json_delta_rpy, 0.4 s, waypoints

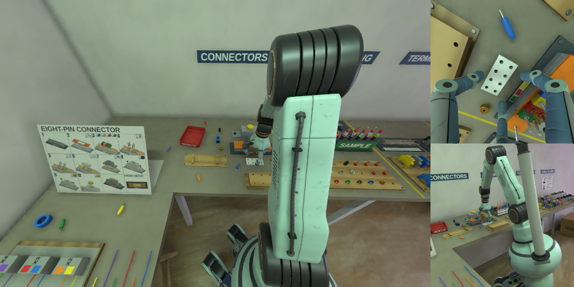R 232 -327 41, 0 0 -100, 69 -72 -1, 71, tips 0 -44 147, 38 22 146, -38 22 146. Base. Head -45 45. Camera 39 153 609, 50 -50 -71, -70 -71 0

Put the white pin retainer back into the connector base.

{"arm": {"position": {"x": -0.5, "y": 0.3, "z": -25.3}, "thumb": {"thumb_x": 0.0, "thumb_y": -0.1, "thumb_z": 0.0}, "index": {"index_x": 0.1, "index_y": 0.2, "index_z": 0.1}, "middle": {"middle_x": 0.0, "middle_y": 0.2, "middle_z": 0.1}}, "base": {"forward": -0.1, "left": 0.0, "turn_left": 0.0}}
